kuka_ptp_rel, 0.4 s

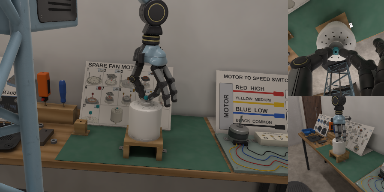R joints 9 52 -19 117 -127 -19 -137, 564 -233 1012, 1 1 -100, -42 -91 -1, 12, tips 0 -19 175, 30 94 176, 0 16 177, -30 95 176. Torso joints 799. Base. Camera -286 -278 1285, 95 6 -32, 9 -99 6

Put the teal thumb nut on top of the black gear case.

PTP_REL {A1 0.30, A2 0.41, A3 0.38, A4 -0.18, A5 0.25, A6 0.33, A7 -0.26}
GRIP(0.2)
